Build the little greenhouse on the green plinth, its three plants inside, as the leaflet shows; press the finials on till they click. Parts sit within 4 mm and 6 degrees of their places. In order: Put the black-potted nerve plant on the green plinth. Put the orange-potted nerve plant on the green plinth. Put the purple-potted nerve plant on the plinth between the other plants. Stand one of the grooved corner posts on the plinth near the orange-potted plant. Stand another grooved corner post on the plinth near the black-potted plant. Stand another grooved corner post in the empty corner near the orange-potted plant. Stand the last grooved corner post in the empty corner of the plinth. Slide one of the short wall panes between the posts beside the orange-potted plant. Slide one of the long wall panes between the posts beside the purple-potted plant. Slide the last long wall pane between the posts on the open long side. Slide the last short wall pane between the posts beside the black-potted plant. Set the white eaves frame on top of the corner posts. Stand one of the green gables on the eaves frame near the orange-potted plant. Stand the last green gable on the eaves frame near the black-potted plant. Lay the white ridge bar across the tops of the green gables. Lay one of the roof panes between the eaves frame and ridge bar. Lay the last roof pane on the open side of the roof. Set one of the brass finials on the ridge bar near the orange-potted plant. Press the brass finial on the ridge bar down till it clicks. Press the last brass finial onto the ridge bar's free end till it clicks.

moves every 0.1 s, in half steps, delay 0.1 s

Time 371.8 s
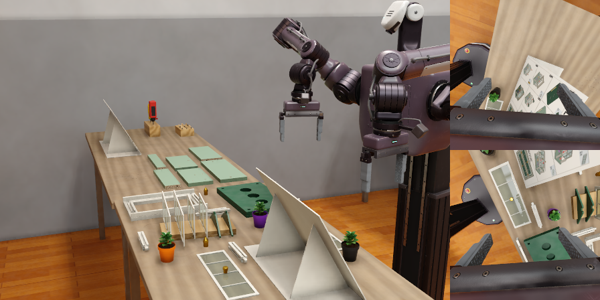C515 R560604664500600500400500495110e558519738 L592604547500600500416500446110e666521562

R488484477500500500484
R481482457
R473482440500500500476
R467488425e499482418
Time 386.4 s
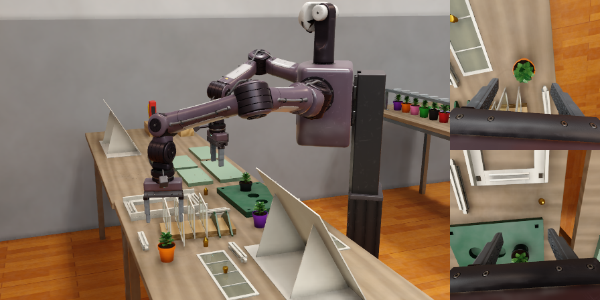C515 R487648750500600500463500593074e535552798 L452654611500600500400500495086e518557588

R469504498
R482504499
L504498502
hold
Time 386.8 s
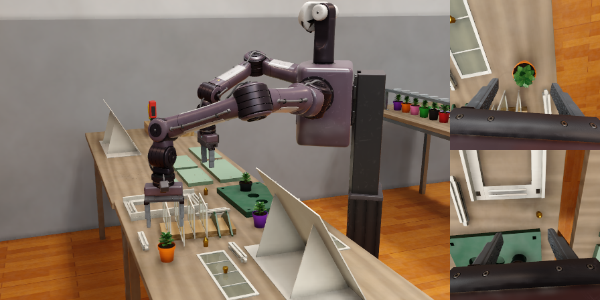C515 R480649749500600500463500593074e532552795 L452656611500600500400500495086e517558588

hold
hold
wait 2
L502496503
R502500503
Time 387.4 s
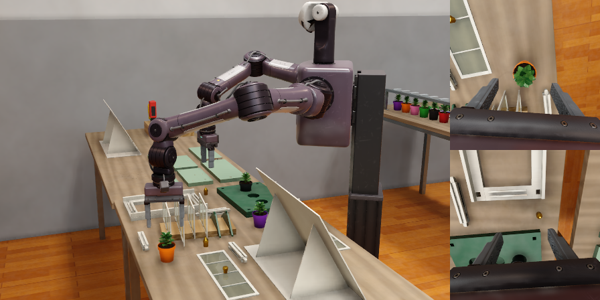C515 R480649749500600500463500593074e532552795 L452656611500600501400500495086e517558588

L502496503
L502498503
hold
L503500500
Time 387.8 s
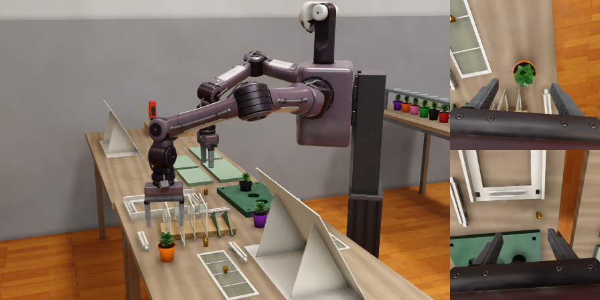C515 R480649749500600500463500593074e532552795 L452656611500600501400500495086e517558588

L504514502
L505532504
L502546503e484524512
L502554503e484530512
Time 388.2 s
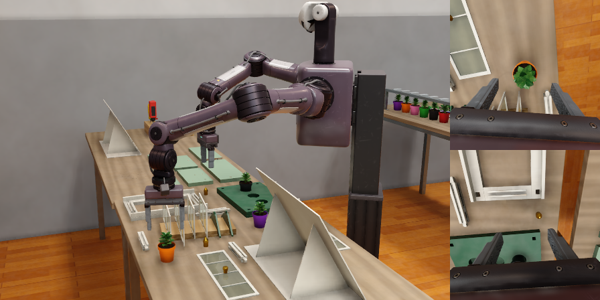C515 R480649749500600500463500593074e532552795 L452661612500600500400500495086e516560590

R503498500 L504550502
L503540500
L503532500
L504526502500500500480
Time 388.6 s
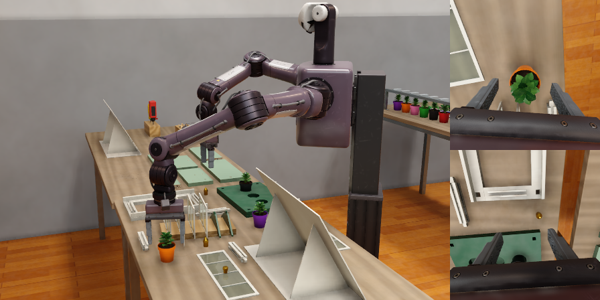C515 R480649749500600500463500593074e532553795 L452671612500600501400500495086e514564591

L502522503
L501516502
L503508500
hold
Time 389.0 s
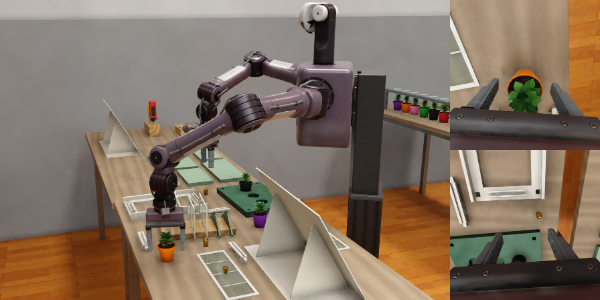C515 R480649749500600500463500593074e532553795 L452676612501600501400501495082e512566592

hold
L503496500498500501486
hold
hold
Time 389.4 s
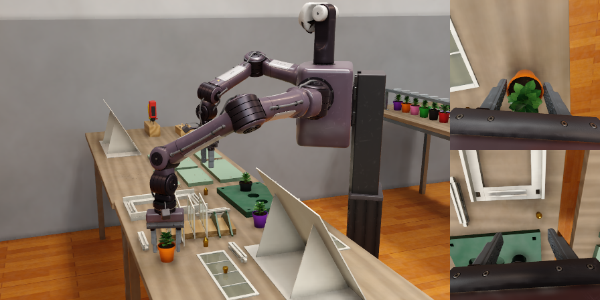C515 R480649749500600500463500593074e532553795 L452677612500600500400500495054e513566592

hold
L501492502
L501482502
L504466502
L505448504501502502500
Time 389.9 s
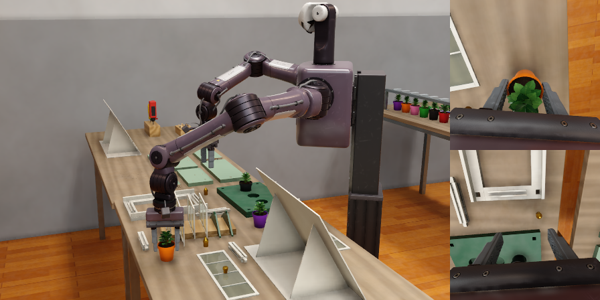C515 R480649749500600500463500593074e532553795 L452675612500600500400500495054e513566592

L508430507500506500500
L512414513500512500500
L519406526500518500500
L530406540499522498500
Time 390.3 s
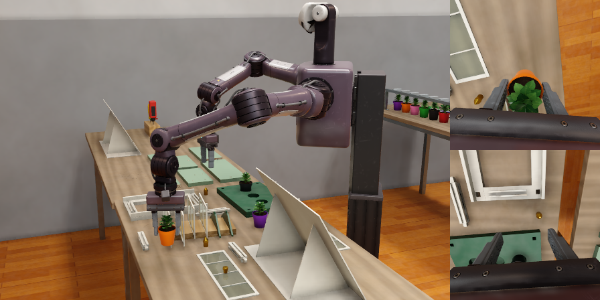C515 R480649749500600500463500593074e532553795 L453661613499600501400499500054e517561588

L539414553499526498500e511472494
L546426566500528500500e506472501
L552438574500530500500
L557448580499528498500
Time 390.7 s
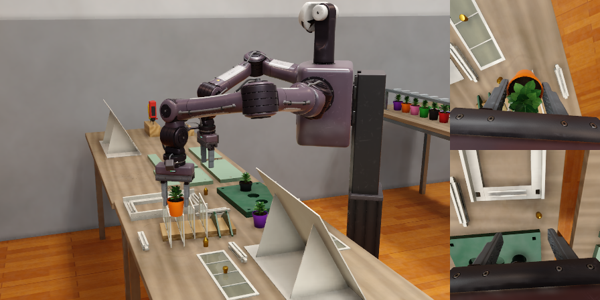C515 R480649749500600500463500593074e532552795 L461642624499600500402499519054e522555585

L559458583500528497500e487468517
L561468586502528499500e484464522
L564476590500528500500e480460527
L565484588500528500500e475462536
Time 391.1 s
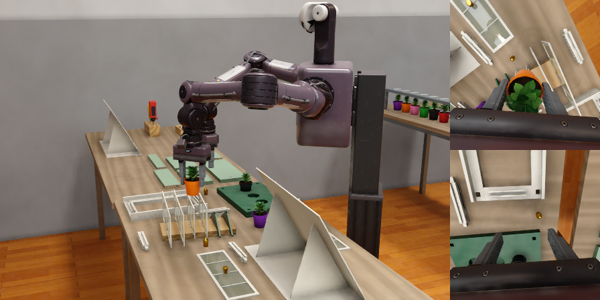C515 R480649749500600500463500593074e532552795 L475632645499600500410499543054e520547589

L565488588502528499500
L565492591502528499500
L564498590500528500500
L564504590500528500500
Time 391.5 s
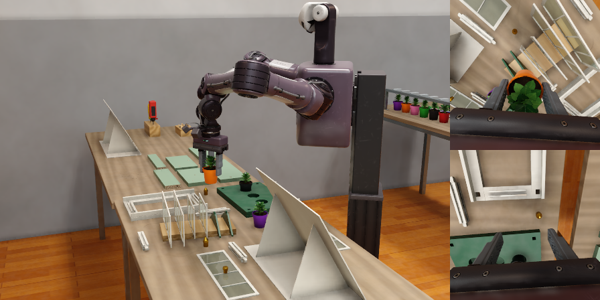C515 R481649749500600500463500593074e532553795 L487630662499600500419500559054e515543596

L565508588500528497500e456476575
L567512590502528499500
L565514588500528500500
L566520586500528500500
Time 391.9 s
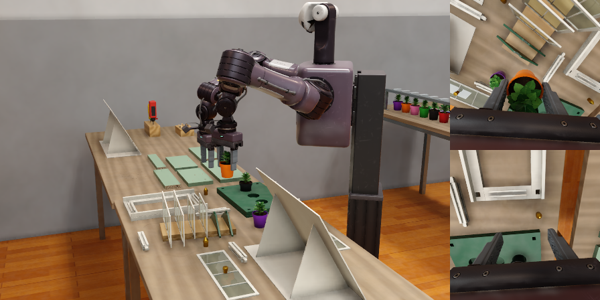C515 R480649749500600500463500593074e532552795 L501632681500600500434500575054e505538612

L565524584502528499500
L563528582502528499500
L561534579501526502500e482512610
L563542578503522500500e490518612
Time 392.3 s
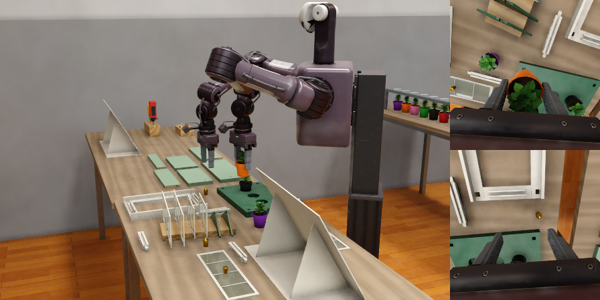C515 R480649749500600500463500593074e532552795 L515637700500600499452501588054e498538636

L559550570502514499500
L555558561500506500500
L546562548
L531562532
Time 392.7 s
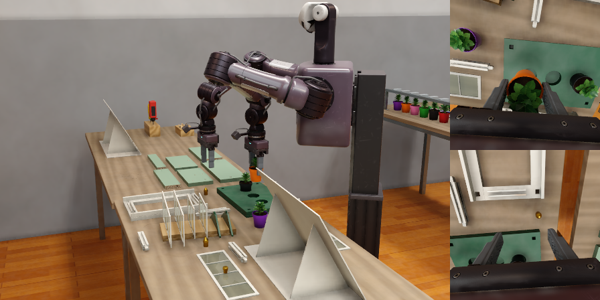C515 R481649750500600500463500593074e532552795 L528649716500600499463500593054e497544660

L519556516e497554530
L511546504
L503536498
L500524497
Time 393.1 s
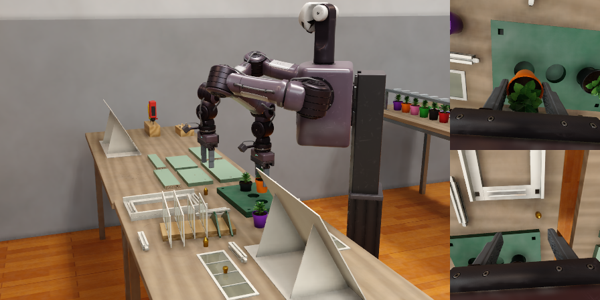C515 R481649750500600500463500593074e532553795 L533662721500600500463500593054e497555670

L502516499
hold
hold
hold
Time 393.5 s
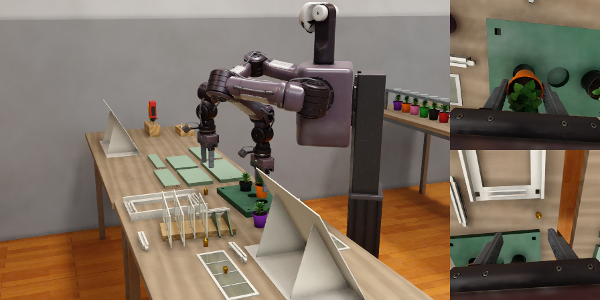C515 R481649750500600500463500593074e532552795 L533666722500600500463500593054e497558671

L502498496
hold
L502506496
L502514496
L502518496
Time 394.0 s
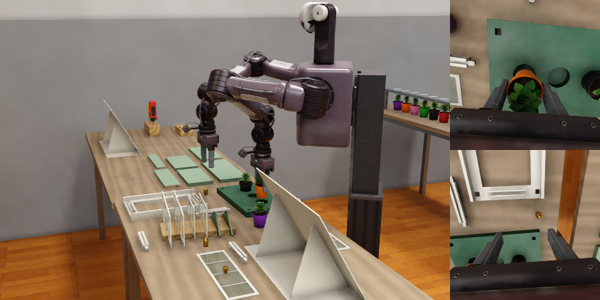C515 R481649750500600500463500593074e532553795 L533667721500600500463500593054e497559671

L503520498
L503520498
L500518497
L502514499
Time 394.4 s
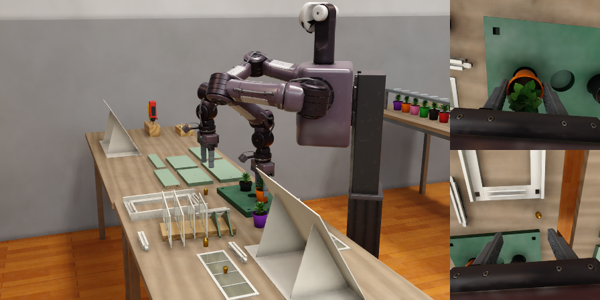C515 R481649750500600500463500593074e532553795 L533671721500600500463500593054e497561672

L502512499
L502510499
L502508499
hold
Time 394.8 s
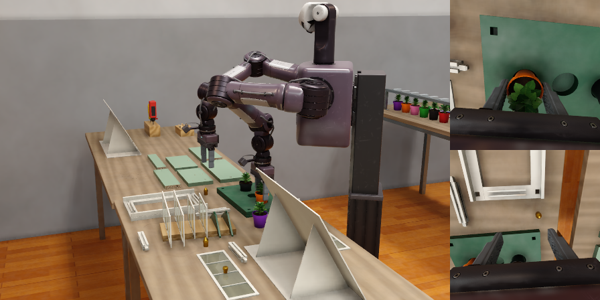C515 R481649750500600500463500593074e532552795 L533674721500600500463500593054e497563673

hold
L503500498500500500520
hold
hold
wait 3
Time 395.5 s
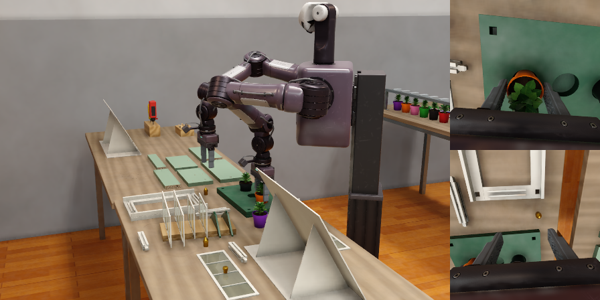C515 R481649750500600500463500593074e532553795 L534675721500600500463500593065e497564673

L500498497
L500486497
L500472500
L500462500
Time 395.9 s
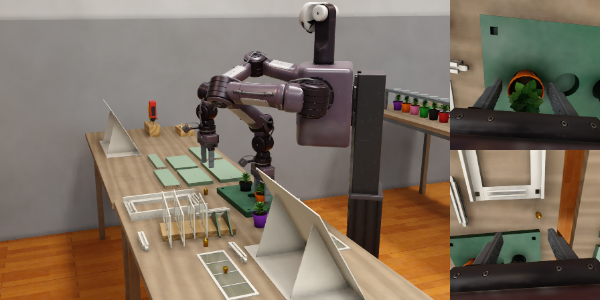C515 R481649750500600500463500593074e532553795 L534674721500600500463500593074e497563672

L500456497
L502450496
L503448498
L494452495
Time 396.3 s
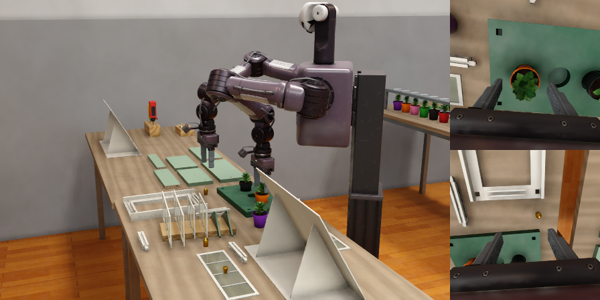C515 R481649750500600500463500593074e532552795 L533663721500600500463500593074e497555669

L484456489500498500500
L467460475500492500500
L448462464500486500500
L433462453500480500500
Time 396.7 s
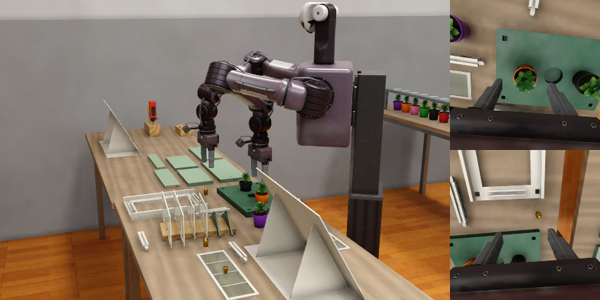C515 R481649750500600500463500593074e532553795 L529654718500600500460500592074e496550663

L422462448500476500500
L421464447500474500500
L419466448500474500500
L419468448500474500500
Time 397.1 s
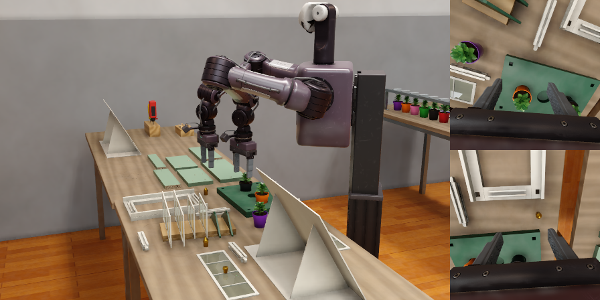C515 R480649749500600500463500593074e532553795 L512646708500600500445500583074e495545644

L419470448500474500500
L418472446500474500500
R503498498500500500504 L418472446498474501500
R510498487 L418474446498474501500e514490465
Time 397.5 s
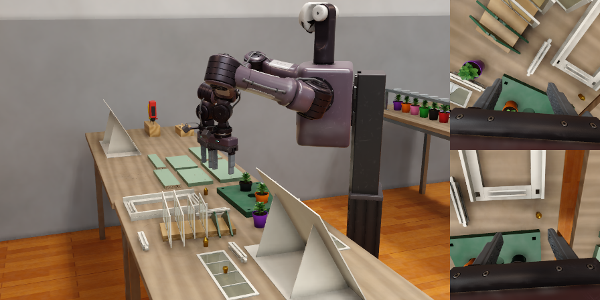C515 R480649749500600500463500593074e532552795 L494639696500600501429500570074e498542627

R522496476500498503508 L419478448500474500500e513492470
R535496459498490504500 L424484451500476500500
R546496444498484507512e497494492 L432488455498478501500
R555498430496478511500 L443492463498484501500
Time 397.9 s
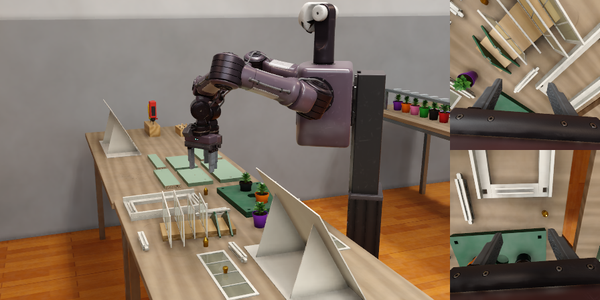C515 R485649744498600499460500592082e532552795 L475635685501600501417500555074e501541619

R562498422494474512500 L455496469500490503500
R564500418491470512500 L469498478
R564502418491470512500 L479500485500498500500
R565504417490470510500e484506475 L488500494
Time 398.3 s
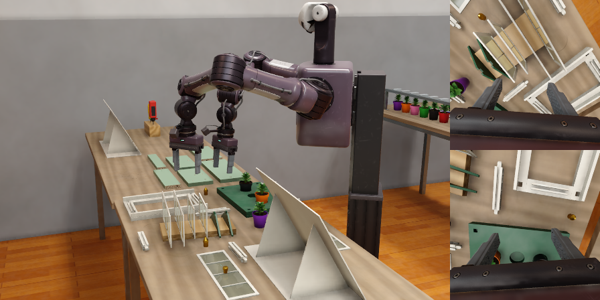C515 R499649724489599493440499580086e531553793 L464634677500600500412500547074e501542617

R565506417490470510500e481506467
R565508420490470510500e479512465
R567508418489470508500e479516465
R565506417489472508500
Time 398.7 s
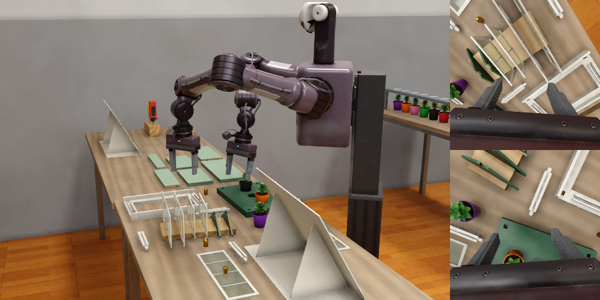C515 R511650708485598484425499567086e527554787 L462634677500600500412500547074e501542617

R563506421489472508500
R557506428489476506500
R551508438491482504500
R540508450
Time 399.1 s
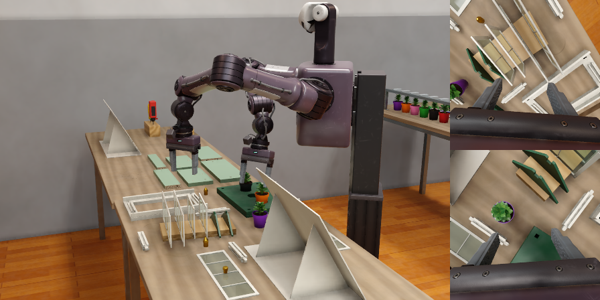C515 R524652690484595473413500550086e522558776 L462634677500600500412500547074e501542617

R531510465498498501500e490506460
R518514477e494504472
R506516488e498510491
R500510497
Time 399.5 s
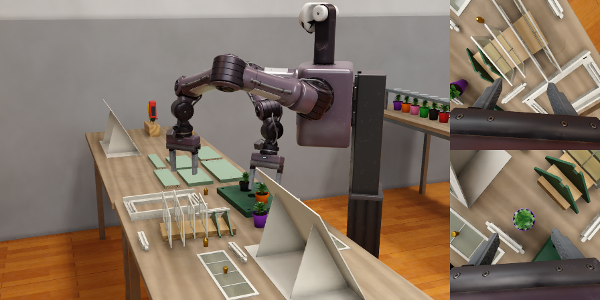C515 R531655681484594470411499546086e520561766 L462634677500600500412500547074e501542617

R501502502
hold
hold
hold
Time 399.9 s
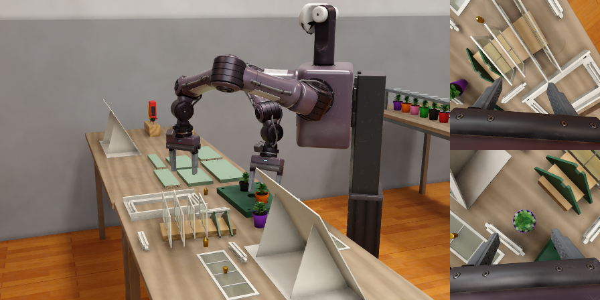C515 R531656681484594470411500546086e520562766 L462634677500600500412500547074e501542617

hold
hold
L504500502
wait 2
L503498500
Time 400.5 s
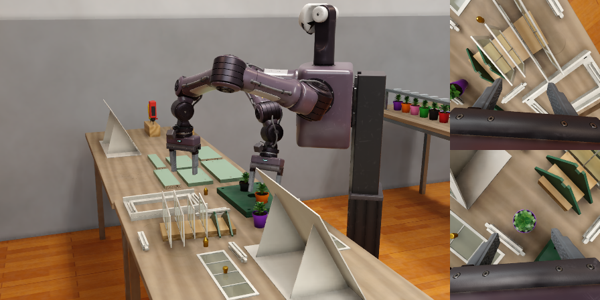C515 R531656681484594470411500546086e520562766 L462634677500600500412500547074e501542617

hold
R502508499
R500522493500498500500
R496538488
R493550483 L503498500
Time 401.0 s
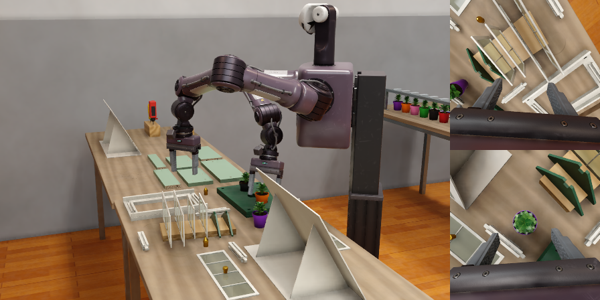C515 R530661679484594470411500546086e519565764 L463634677500600500412500547074e501542617

R493550483
R496542488
R497534490e499520488
R497528492e500516490
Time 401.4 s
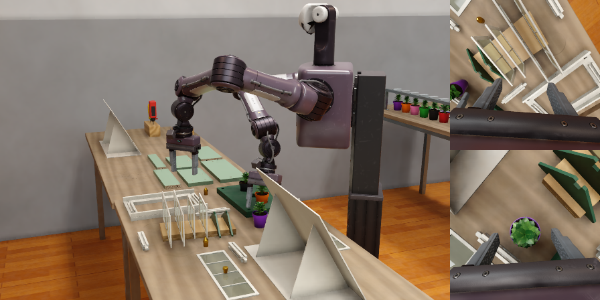C515 R528671676484594470411500546086e519572760 L462634677500600500412500547074e501542617

R500524493497500500480e501512494
R499520496e502508493
R498512497500500500500e499506498
R502504499e500506500
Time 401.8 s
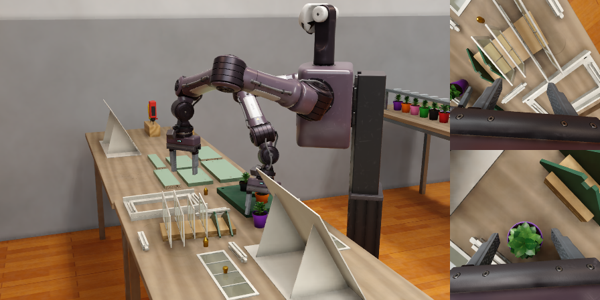C515 R527675674484594469411500546086e519574758 L463634677500600500412500547074e501542617

hold
hold
R503498500500500500486
hold
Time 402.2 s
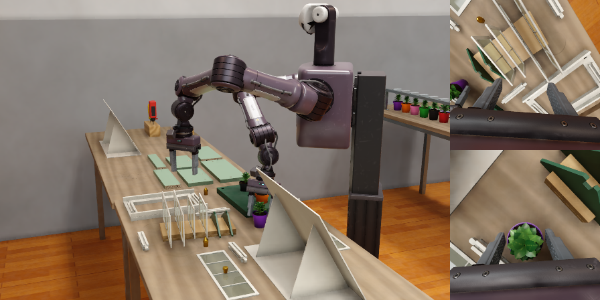C515 R528676674485594470411500546059e519574758 L463634677500600500412500547074e501542617

hold
hold
R501494502
R501482502
R501468504
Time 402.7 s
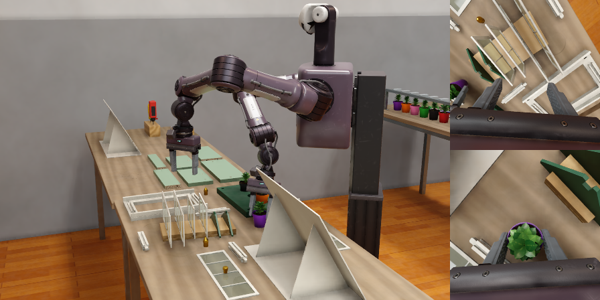C515 R527674674485594470411500546053e519574758 L462634677500600500412500547074e501542617

R502454509
R498442524
R496436548e506452555
R495434571500496500500e515446578
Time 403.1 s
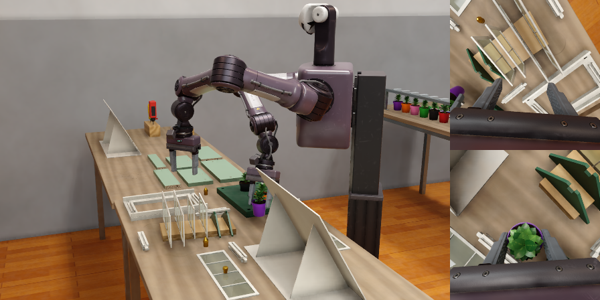C515 R527664678485594470411500546053e519569762 L463634676500600500412500547074e501542617

R495438584500488500500e528446599
R496448592500486500500e541452606
R498454596500486500500e555460611
R500460597500484500500e568470609
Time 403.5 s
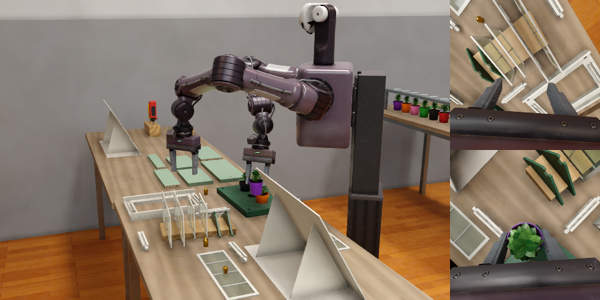C515 R525650700487594468407500537053e529555789 L462634677500600500412500547074e501542617

R500468602500484500500e582474608
R502478603500484500500
R502490603500484500500
R504510599500486500500
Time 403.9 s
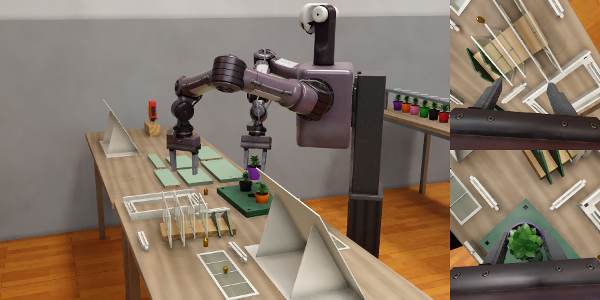C515 R525645719491594467403500526053e543551807 L463634677500600500412500547074e501542617

R506534585500486500500
R505554564503488500500e540524530
R502562536503490500500e512538513
R502556516e499542506
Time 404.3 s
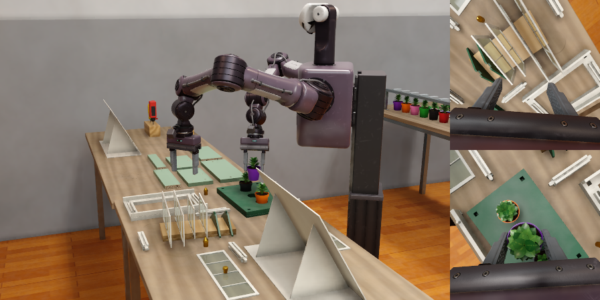C515 R526654736494594466401500517053e560556820 L463634677500600500412500547074e501542617

R504544505500498500500e494534499
R503532500e492522496
R502524499e488512494 L504498499
R502514499e492506496
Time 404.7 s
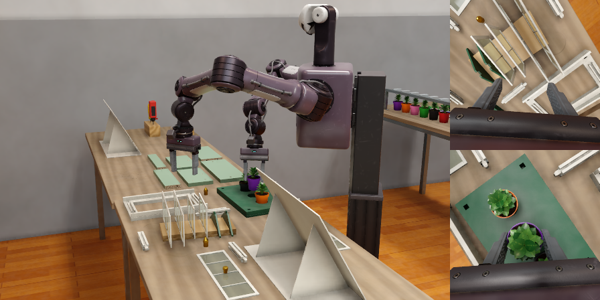C515 R526664738495594466401500515053e559564821 L463634677500600500412500547074e501543617

hold
hold
hold
hold
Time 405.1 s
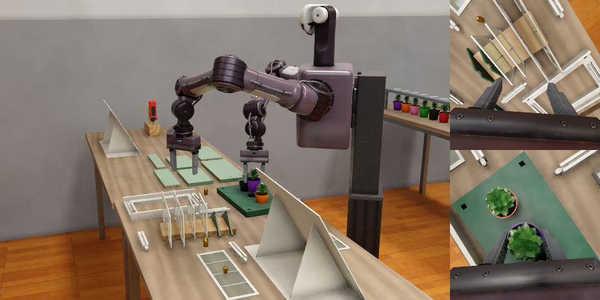C515 R526665738495594466401500515053e559564820 L463634677500600500412500547074e501543617

hold
hold
R500498497
hold
R500500497
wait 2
